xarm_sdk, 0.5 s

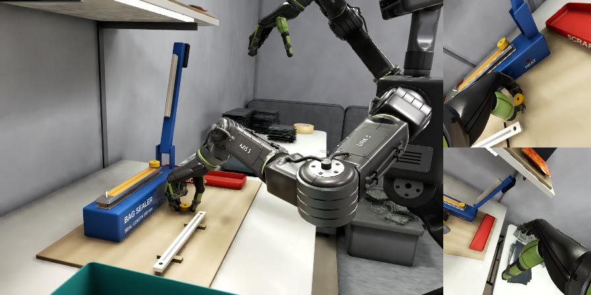R 422 72 408, 0 0 -100, 100 0 0, 96, tips 15 -12 123, 21 106 124, 4 106 125, -13 107 122, -28 104 102. L 496 380 25, 1 0 -100, -97 -22 -1, 23, tips 15 -28 124, 24 -66 125, 6 -64 126, -10 -43 56, -22 -42 51. Base. Camera 39 1050 385, 46 -85 -25, -87 -48 4
right.set_servo_cartesian([421.9, 72.1, 407.9, 180.0, 0.1, 90.0])
right.set_gripper_position(850)
right.move_thumb(14.9, -12.1, 123.1)
right.move_index(21.1, 105.7, 124.2)
right.move_middle(3.9, 106.3, 125.3)
right.move_ring(-12.5, 106.7, 121.6)
right.move_little(-28.1, 104.4, 102.2)
left.set_servo_cartesian([495.8, 380.3, 25.4, -179.6, 0.2, -77.0])
left.set_gripper_position(201)
left.move_thumb(15.3, -27.7, 124.1)
left.move_index(23.6, -66.2, 124.9)
left.move_middle(5.8, -64.4, 125.5)
left.move_ring(-10.5, -42.8, 56.0)
left.move_little(-21.9, -41.7, 51.2)
base.move(0.0, 0.0, 0.0)

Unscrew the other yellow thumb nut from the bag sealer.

right.set_servo_cartesian([421.9, 72.2, 407.9, 180.0, 0.1, 90.0])
right.move_thumb(14.9, -12.0, 123.1)
left.set_servo_cartesian([495.8, 379.3, 36.7, -179.6, 0.2, -77.1])
left.set_gripper_position(480)
left.move_thumb(15.5, -11.8, 124.0)
left.move_index(23.5, -81.2, 124.8)
left.move_middle(5.8, -81.7, 124.4)
left.move_ring(-10.4, -40.4, 62.4)
left.move_little(-22.0, -40.5, 55.4)
base.move(-0.2, 0.1, 0.0)
